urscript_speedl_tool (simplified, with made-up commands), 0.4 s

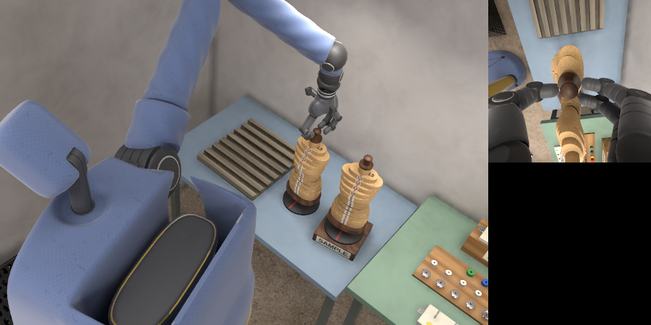R 340 1268 1341, 0 100 1, 81 -1 58, 34, tips 0 -29 159, 15 28 160, -15 27 160. Base. Camera 1645, 5 73 68, 100 -7 0

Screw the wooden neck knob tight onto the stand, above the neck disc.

speedl(in_tool([0.001, 0.001, -0.001, 0.00, 0.00, 0.10]), a=5)
rq_move(214)
set_thumb([0.000, -0.003, 0.000])
set_index([0.000, -0.012, 0.000])
set_middle([0.000, -0.015, 0.000])
set_base([0.000, 0.000, 0.000])
